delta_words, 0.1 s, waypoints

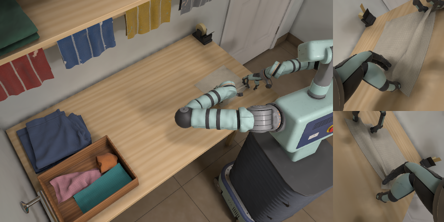R 495 1232 1008, 3 100 -2, -85 4 52, 35, tips 13 11 105, 18 44 104, 3 74 105. L 307 1235 925, 1 100 -7, 20 -7 -98, 44, tips 13 -11 105, 18 -68 105, 4 -67 105. Base. Camera 2052, 1 83 56, 100 -2 0

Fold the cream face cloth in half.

R right 0 ccw 1 close 1t500500500i500498499m500500500 L up 1 tipaway 0 open 1t500500500i500500500m500499500 B500500500
